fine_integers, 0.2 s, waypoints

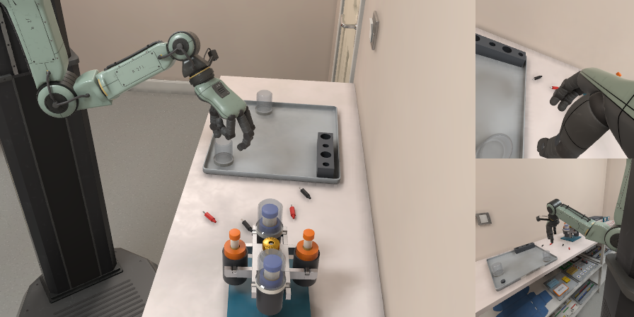R 360 366 138, 1 0 -100, 94 35 1, 64, tips 20 14 148, 30 97 150, 8 97 149, -13 49 79. Base. Camera 1317 -233 883, -68 44 -58, 54 84 0
35981,36552,13794,17846,25770,122,6382,1976,1449,14824,3044,9745,14974,841,9737,14946,-1333,4855,7935,0,0,0

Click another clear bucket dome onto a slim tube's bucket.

31483,38022,12261,17494,26119,58,6335,1951,1417,14830,3112,9794,14969,831,9750,14944,-1331,4855,7946,-3,-1,0
